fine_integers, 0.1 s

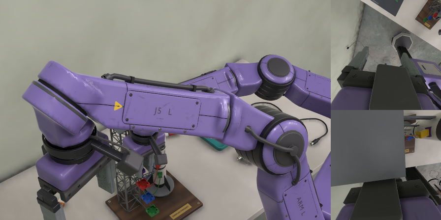R 532 127 231, 10 -2 -99, -30 -95 -2, 22. L 368 471 562, 0 0 -100, 0 -100 0, 94. Camera 11 765 1132, 44 -62 -65, -82 -57 -1
53224,12657,23116,31000,-4805,1614,2175,36807,47083,56180,-31410,15,-14,9400

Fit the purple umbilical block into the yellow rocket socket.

53666,12596,22570,30903,-4535,1366,2175,36777,47023,56209,-31411,12,-10,9400
